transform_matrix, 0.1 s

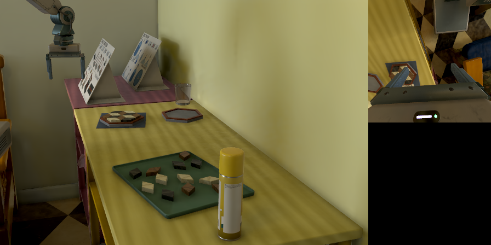R 354 -302 231, 0 0 -100, 0 100 0, 110. Base. Camera -1427 -615 592, 95 -7 -30, -7 -100 0
matrix: -1.000 0.000 0.000 0.354 0.000 1.000 0.000 -0.302 0.000 0.000 -1.000 0.231; gripper: 0.110
base: 0.000 0.000 0.000

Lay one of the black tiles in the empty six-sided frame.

matrix: -1.000 0.000 -0.001 0.354 0.000 1.000 0.000 -0.302 0.001 0.000 -1.000 0.230
base: 0.020 -0.001 -0.125
